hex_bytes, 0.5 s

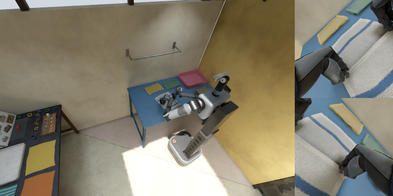R 462 1434 1259, 12 98 -16, -57 20 79, 0, tips 16 37 123, 23 44 123, 6 50 126, -13 49 121. L 292 1431 1151, 9 98 -17, 40 -19 -89, 0, tips 17 -29 122, 23 -42 122, 6 -41 120, -13 -49 121. Base. Camera 1469, 3 75 66, 100 -5 0

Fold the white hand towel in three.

7F585C7F06F08068048FD7D15B88A08299ED8448009958257E790B7ED7F67A77F78FB8047FD8F57DE9BA87B82961085280068182A7F36ED7EC800800800
